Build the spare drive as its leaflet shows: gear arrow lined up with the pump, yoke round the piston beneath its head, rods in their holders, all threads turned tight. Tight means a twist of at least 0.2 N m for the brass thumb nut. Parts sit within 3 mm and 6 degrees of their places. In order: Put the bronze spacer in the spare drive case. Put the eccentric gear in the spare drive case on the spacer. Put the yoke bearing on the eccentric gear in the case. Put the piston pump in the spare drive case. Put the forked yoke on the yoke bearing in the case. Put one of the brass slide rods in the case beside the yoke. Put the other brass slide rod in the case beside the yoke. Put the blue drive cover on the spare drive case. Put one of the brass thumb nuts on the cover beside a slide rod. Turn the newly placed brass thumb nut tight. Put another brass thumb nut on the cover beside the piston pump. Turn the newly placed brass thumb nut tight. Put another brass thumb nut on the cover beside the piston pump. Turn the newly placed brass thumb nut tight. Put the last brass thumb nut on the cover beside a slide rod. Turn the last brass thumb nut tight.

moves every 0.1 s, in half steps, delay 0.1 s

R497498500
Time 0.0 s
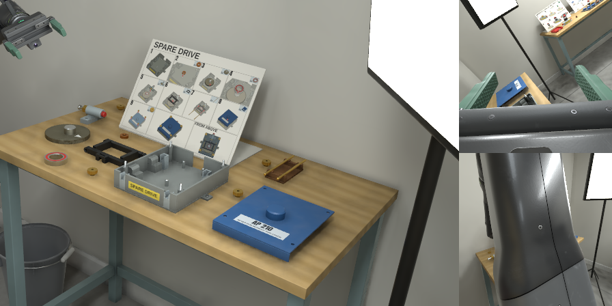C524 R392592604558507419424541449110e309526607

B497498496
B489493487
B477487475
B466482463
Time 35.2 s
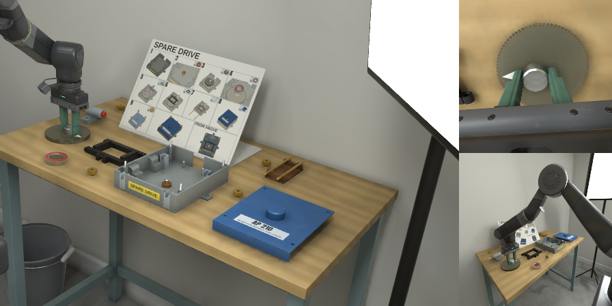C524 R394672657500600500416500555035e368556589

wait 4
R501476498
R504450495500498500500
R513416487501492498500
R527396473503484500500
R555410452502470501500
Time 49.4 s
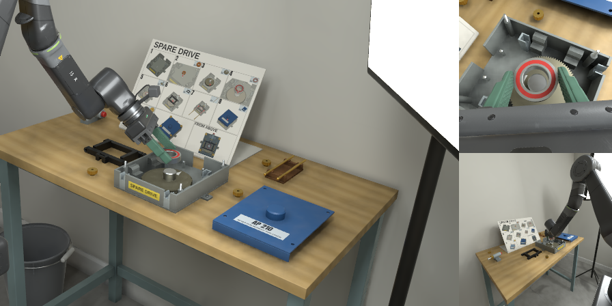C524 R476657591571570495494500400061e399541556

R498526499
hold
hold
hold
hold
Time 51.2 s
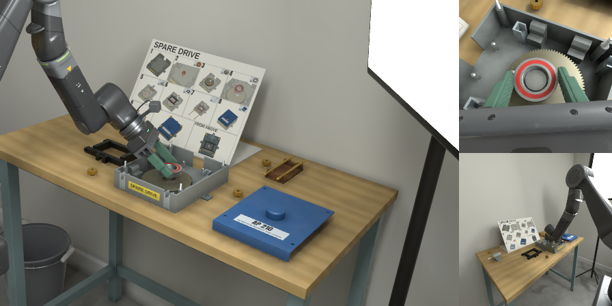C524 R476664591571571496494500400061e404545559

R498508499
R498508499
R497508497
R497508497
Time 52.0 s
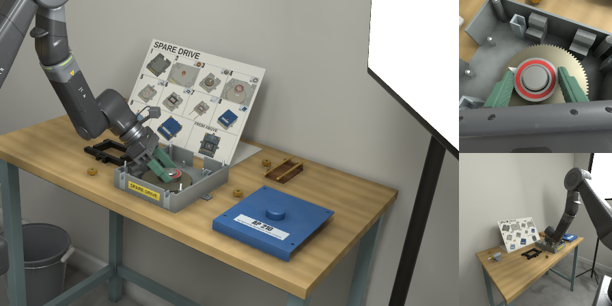C524 R476667591571570496494500400061e406547560

hold
hold
hold
hold
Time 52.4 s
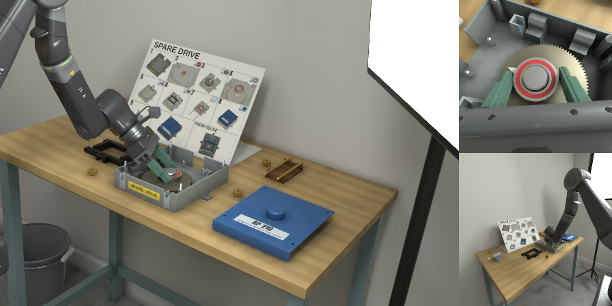C524 R476667591571570495493500400074e406547561

R498498499
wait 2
R498480499
R498460499500498500500
R496440499
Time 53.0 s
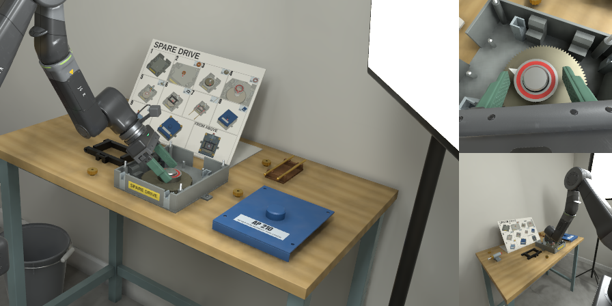C524 R476663591571571495493500400074e403545559

R497430497
R498436499
R500454500
R500476500
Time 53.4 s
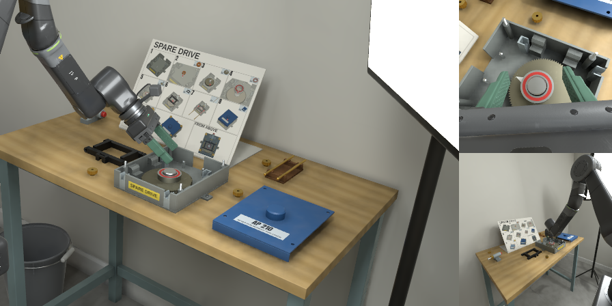C524 R476651591571571496494500400074e396538553

hold
hold
hold
B504501500
B515504500
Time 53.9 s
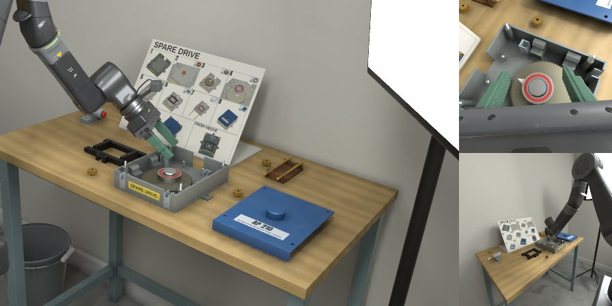C524 R476650591571571496494500400074e396538554

B530508500
B543512500
B550514501
B552514501
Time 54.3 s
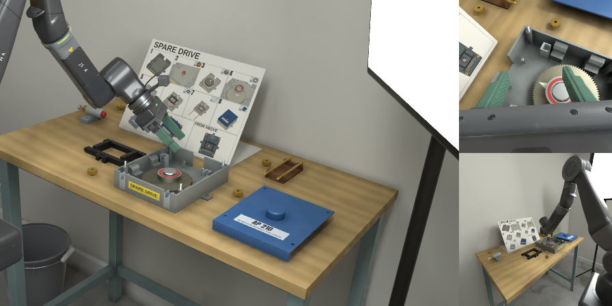C524 R482650608571571496494500400074e401538570

B549513500
B541511500
B527508500
B512503500
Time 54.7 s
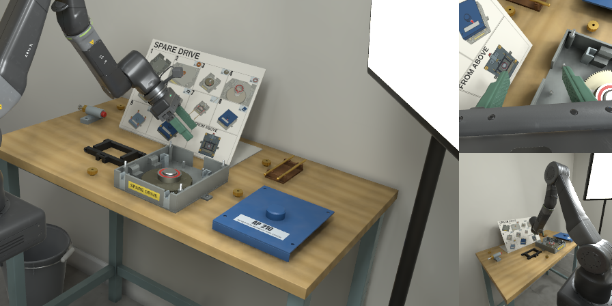C524 R487650627571571495494500400074e406538588

hold
hold
hold
hold
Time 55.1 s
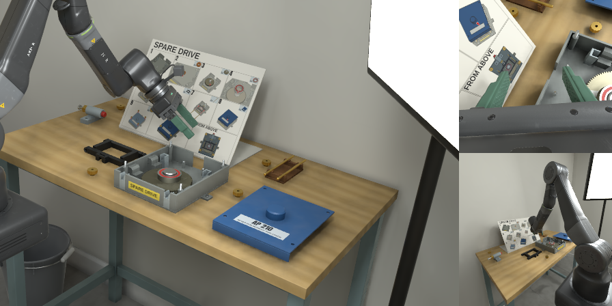C524 R487650626571571496494500400074e407538588

hold
hold
hold
R493480502500508500500
R484464510500522503482
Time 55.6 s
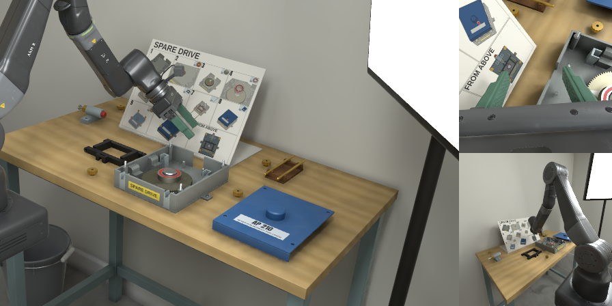C524 R487650626571571495493500400074e406537589

R462472523504546508500
R439490535506568515500
R422504547509584518500
R412510552512592520500
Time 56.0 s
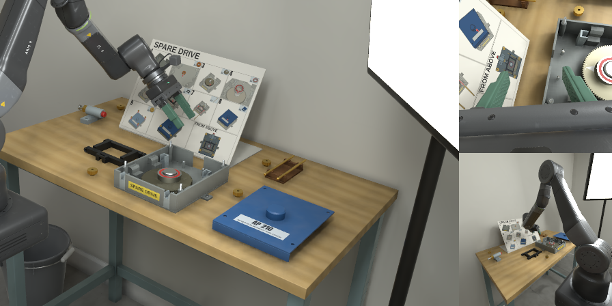C524 R478645633558576472455501411057e399541599

R410514555520592522500
R413514558532590524500
R423512558546582526500
R432510560559574523500
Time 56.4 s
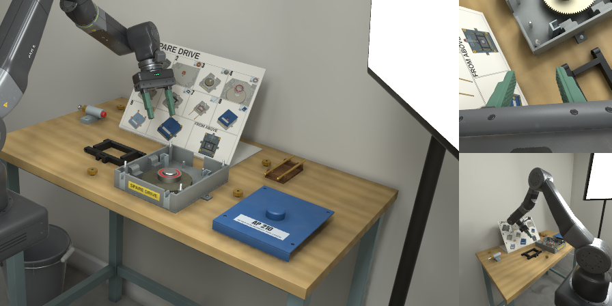C524 R459648645520590461409502459056e399545606

R435508563559576513500
R434506567554582504500
R430506569535588498500
R426506566517596498500
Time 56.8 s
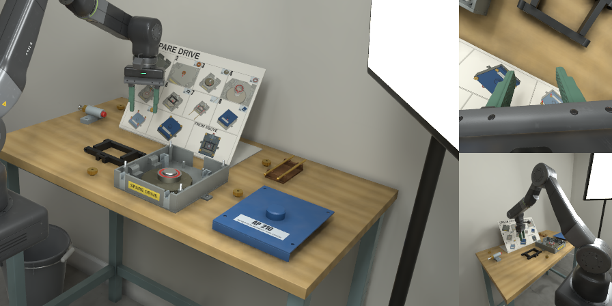C524 R445650659501600496402502517056e395540601

R424510567504598501500
R425508565500598503500
R423506564495598509500
R422506560493596515500
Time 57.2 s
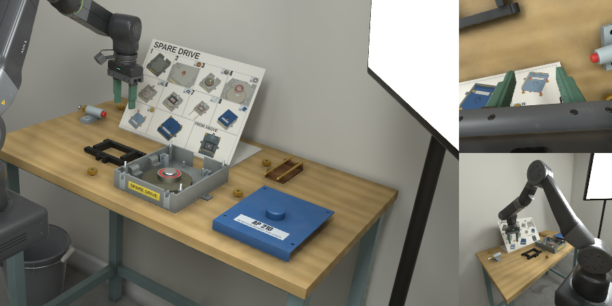C524 R428652674499600499439500579056e388544609

R423508561497596513500
R426508563499596504500
R430510562499594494500
R437518557499588486500
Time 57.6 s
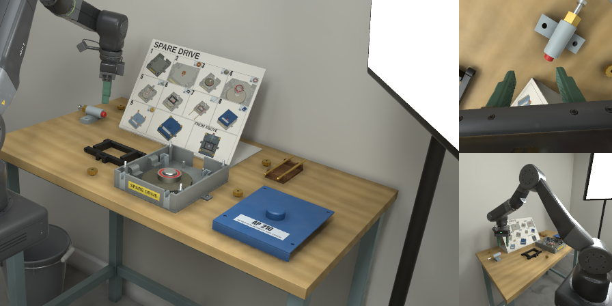C524 R412654688492600500508501600056e382548616

R455526541500562487500
R478536520499532494500
R495526503500512497500
R498510499
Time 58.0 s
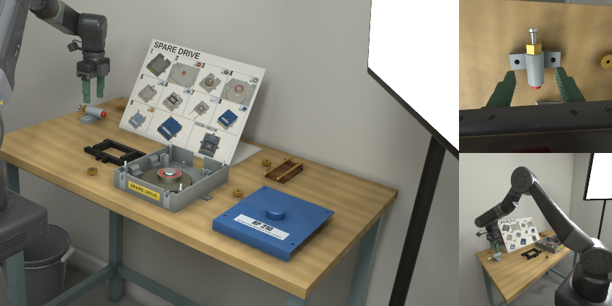C524 R404661696500600500545500589056e377553622

hold
R503496497502500501500
R503498497
R500500497
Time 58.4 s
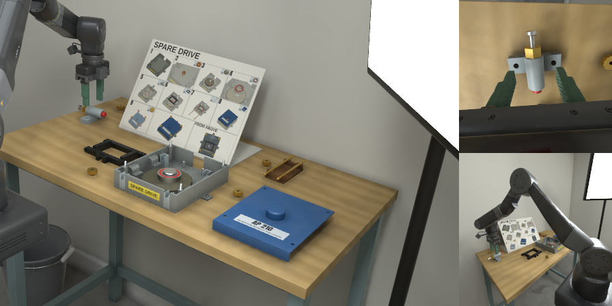C524 R404661696500600500546500589056e377553621

R500516497
R501534496
R502538494499502502500
R501534496
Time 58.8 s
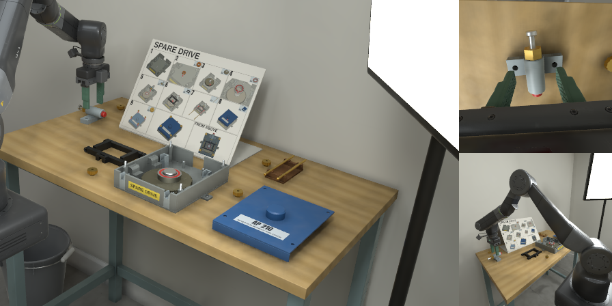C524 R404666696500600500546500589056e378555624

R500520497
hold
hold
R501498498501500498460
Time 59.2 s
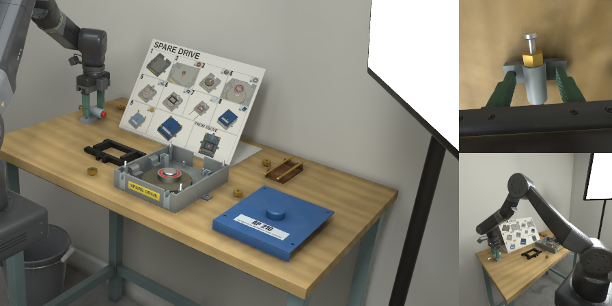C524 R403670695499600500546501589056e378556625

R501498498500500500460
R500498497500500500460
R501498496500500500460
R500498497500500500470
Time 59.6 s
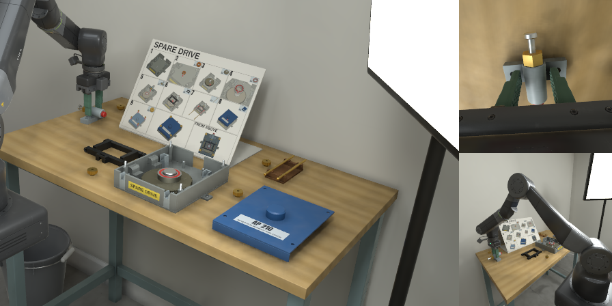C524 R404670695500600500546500589030e378556625

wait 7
R503498497
hold
hold
hold
R501474496500498500500
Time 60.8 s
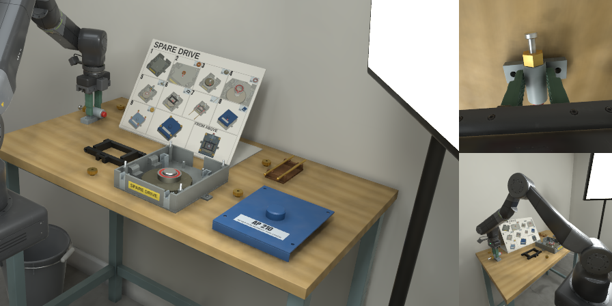C524 R404670695500600500546500589029e378556625

R502446494
R507414488503496500500
R516398474501490498500
R538412445500476500500
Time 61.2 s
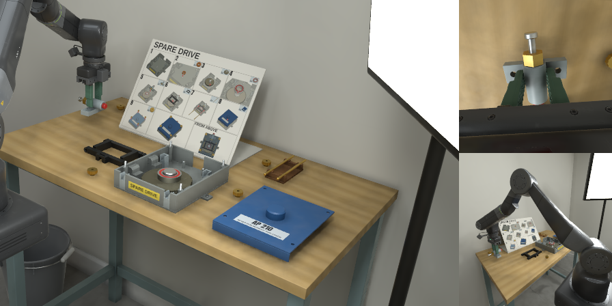C524 R405657693500600501544500590029e378548617

R559444417500466500500
R574474402500460500500
R578490401500456500500
R582498405498456499500
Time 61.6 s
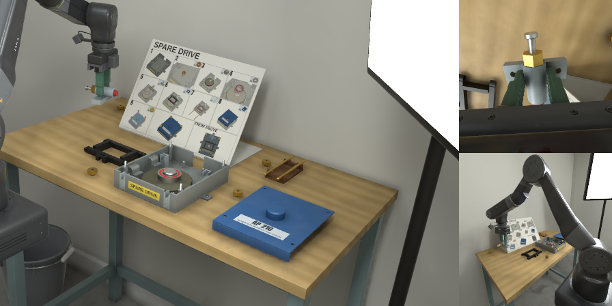C524 R418647676500600501518499598029e384539603

R587498408498456499500
R591498412498456499500
R593498413500456500500
R593498416500456500500
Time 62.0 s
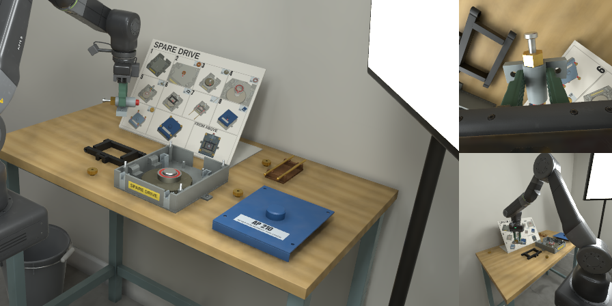C524 R438647656500600501485499599029e392536594

R595498418498456499500
R595498418498456499500
R596498416498456499500
R598498417500456497500
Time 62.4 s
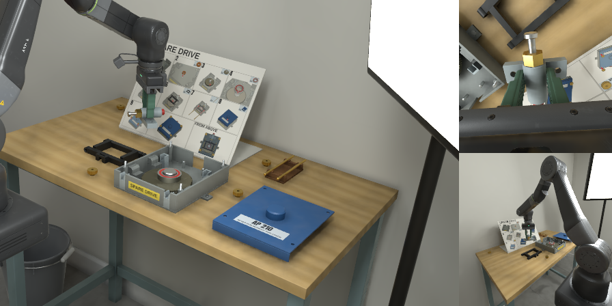C524 R459647638499600500453499588029e402536588

R595498420501456498500
R591504422500458500500
R587512424498460499500
R574534437498466499500
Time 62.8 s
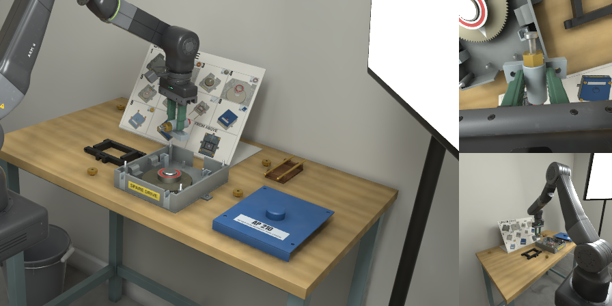C524 R479648621499600501427499568029e414539583

R555550452500474497500
R529556475500486497500
R506546492
R496526502
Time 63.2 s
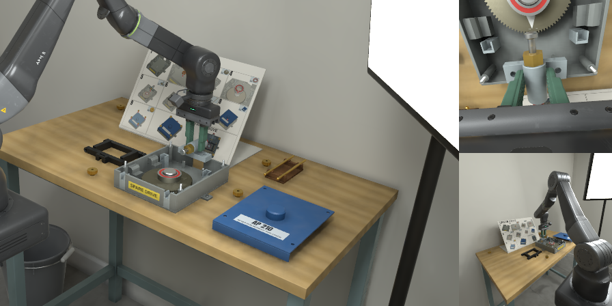C524 R490659612500600500417500556029e422544584

R496506502
hold
hold
hold
hold
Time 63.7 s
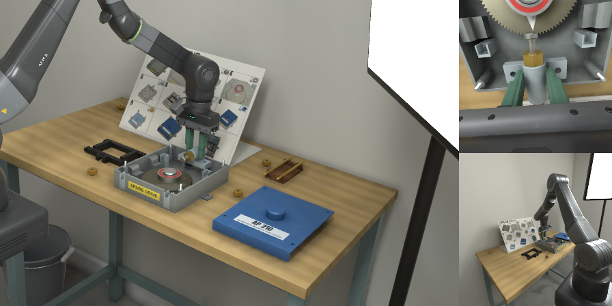C524 R490662613500600500417500556029e423545585

R496498502
hold
hold
R496496499
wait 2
R497500500
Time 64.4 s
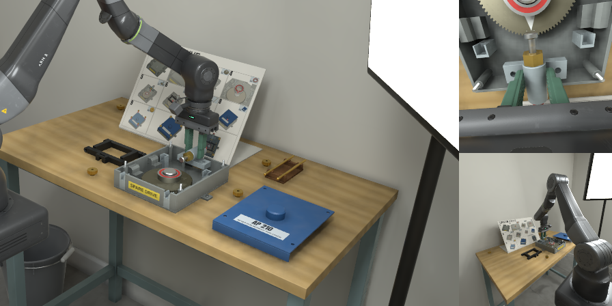C524 R489662613500600500417500556029e423545585

R496504502
R496506502
R497508500
R498508499
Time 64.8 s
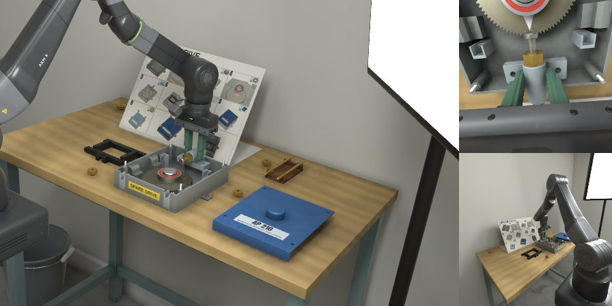C524 R489664613500600500417500556029e423545586

R498508499
R498506499
R497506500
R497506500
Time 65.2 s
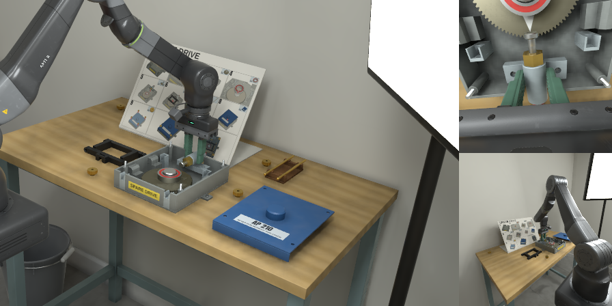C524 R489666613500600500417500556029e424547586

R496508499
R497508497
R498506499
hold
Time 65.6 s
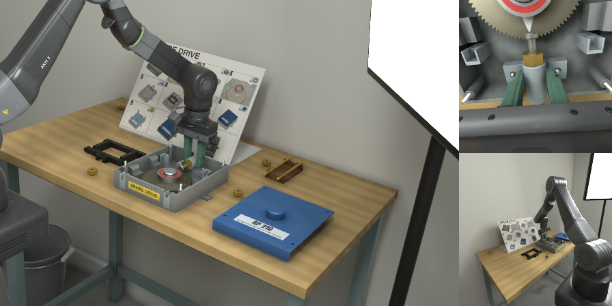C524 R489669613500600500417500556030e425547587

R497498500
hold
hold
R497500500501500498511
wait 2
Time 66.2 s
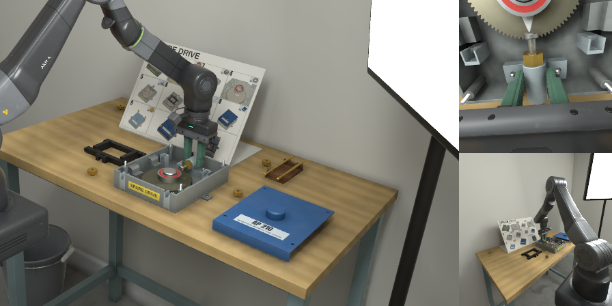C524 R489669613500600501417500556029e425547587

hold
hold
R498500499
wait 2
R497478500
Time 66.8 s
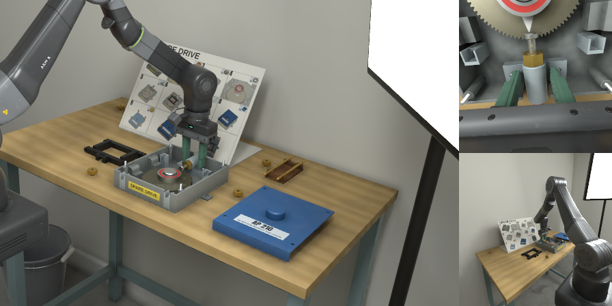C524 R489669613500600501417500556041e425547587

R490456499500496500500
R457444501501476498500
R421448504500454500540
R394466508498438499540
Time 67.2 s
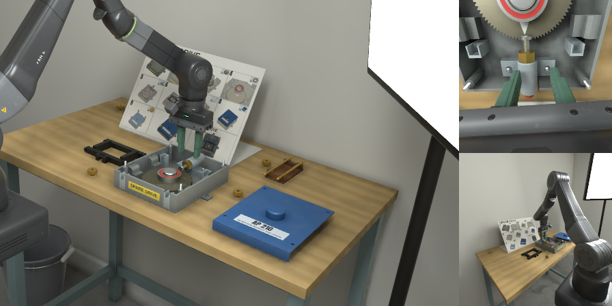C524 R480659614500600501408500540040e416540583

R382486511498430499540
R377494510500428500540
R376496511500428500540
R378498518499424502534
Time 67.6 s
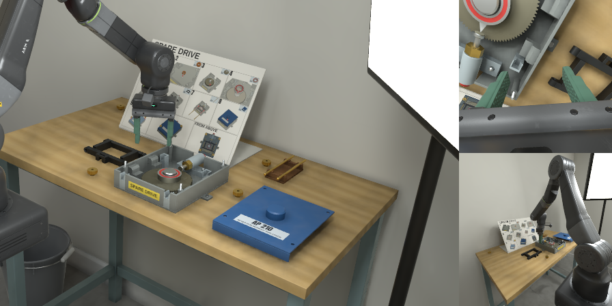C524 R454657616501600501401501487093e399531580

R382498526499422502500
R395498548500420500500
R410502568500422500500
R436522577499434502500
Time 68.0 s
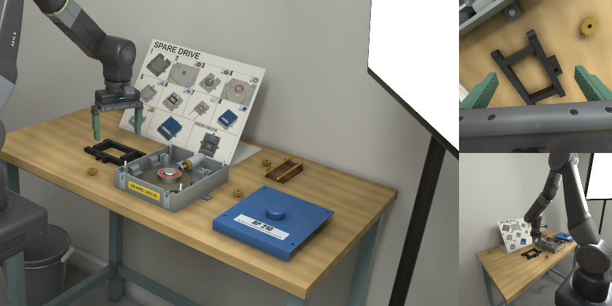C524 R431657626501600500426501433108e388529582

R463542573499448502500
R484550547502472501500
R497546516502492501500
R500526500
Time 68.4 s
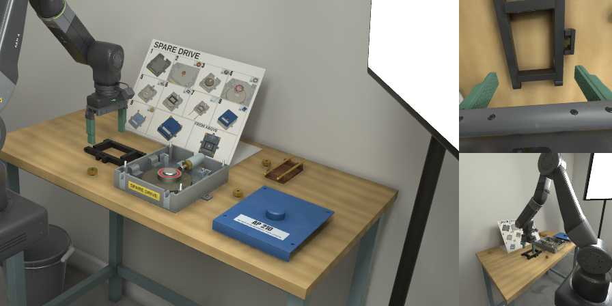C524 R426667636500600500445500416108e389534594

hold
R498500499
hold
hold
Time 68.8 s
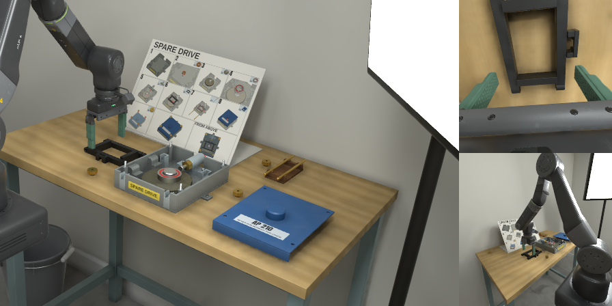C524 R426668636500600500445500417108e389535594

hold
R501498498
R503498497
hold
hold
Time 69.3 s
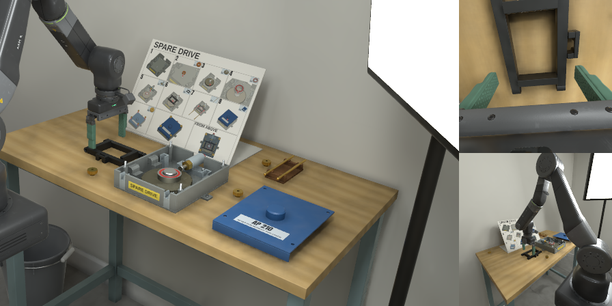C524 R426668636500600500445500417108e390535594

hold
R497516497
R498532496
R500534497
R500526497
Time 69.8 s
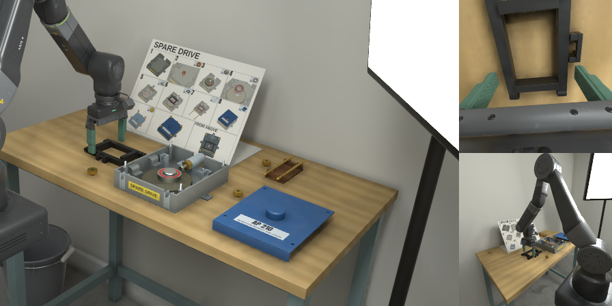C524 R426673636500600500445500417108e391537598

R497514497
hold
hold
R501500498500498500460
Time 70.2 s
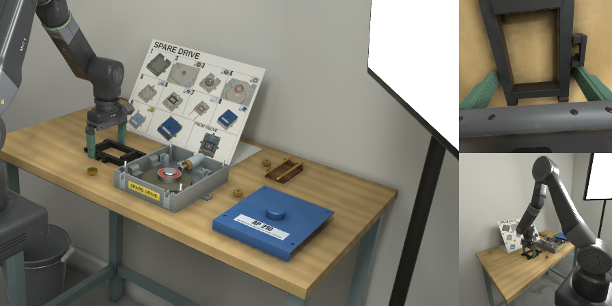C524 R426675636500600500445500417108e392538599

R501500498500498500460
R498498499500500500460
hold
R498498499500500500460
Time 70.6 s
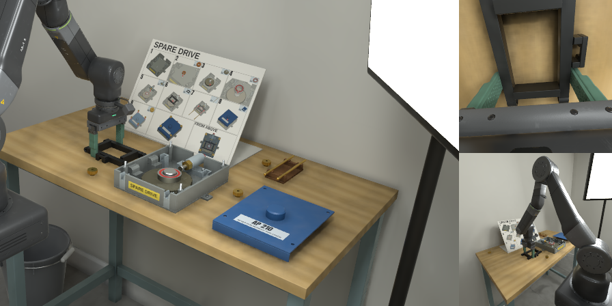C524 R426675636500600500445500416091e392538600

R500498497500500500490
R500498497500500500490
R500498497500500500490
hold
hold
R498498499
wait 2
R498474499
R501448498502502501500
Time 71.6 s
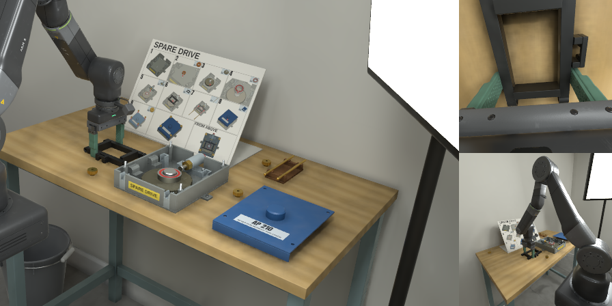C524 R426673636500600500445500416091e391537598

R506416492503512500500
R516400484500524500500
R527414473498542499500
R537442465500558500500
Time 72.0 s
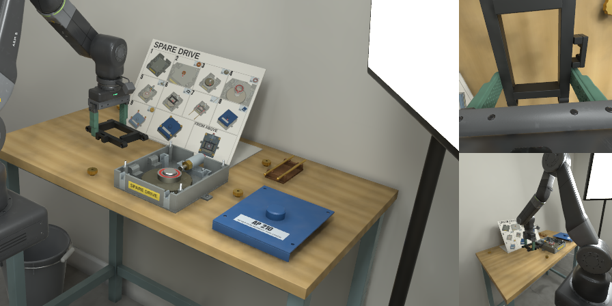C524 R429655633500600501430501428091e387530584

R541464464500566500500
R542476462499568502500
R542486462499566502500
R540492461498566499500
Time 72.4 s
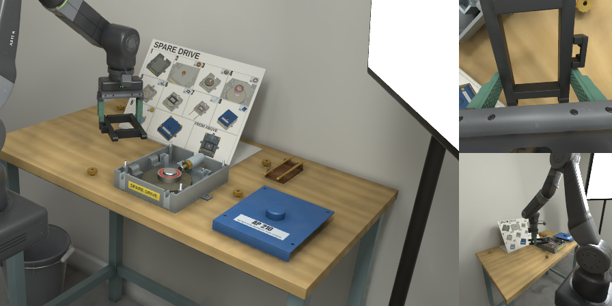C524 R439649625499600501404499472091e389528578

R539496462498566499500
R539498462500568500500
R539500462500568500500
R539498462498566499500
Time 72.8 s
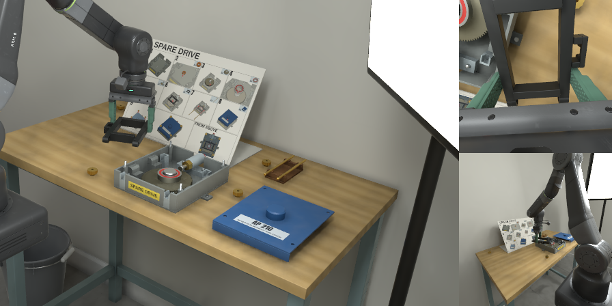C524 R448649617500600501403499523091e393528575

R540498461498566499500
R540498461500566500500
R541498464500566500500
R541498464500568500500
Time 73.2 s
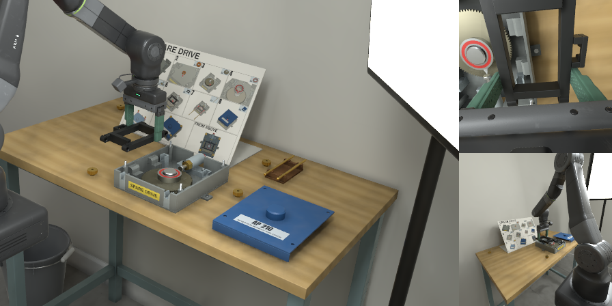C524 R457649609500600501427500568091e397529574

R539498462499568502500
R539498462499566502500
R539500462500566500500
R538500461500566500500
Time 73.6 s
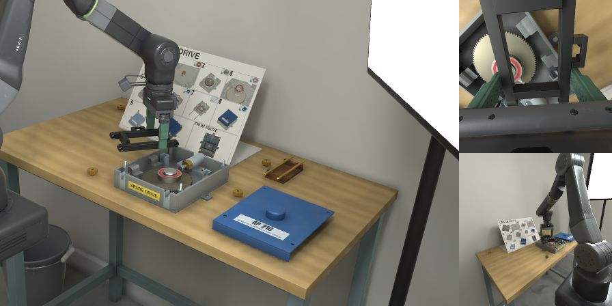C524 R466649600500600501470499595091e402530572

R539498462500566500500
R539500462498566499500
R539506462498568499500
R538512464500566500500
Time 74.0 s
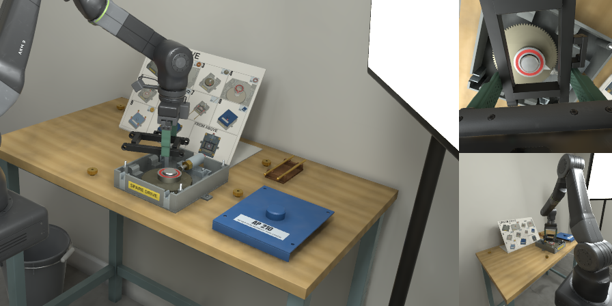C524 R475650592500600500521500598091e408532570

R535532467500560500500
R529550472500550500500
R516554484500528500500
R502546494500510500500
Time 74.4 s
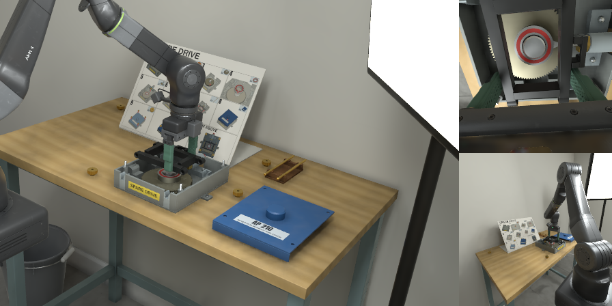C524 R482660587500600500554500584091e417536571

R496526499
hold
hold
hold
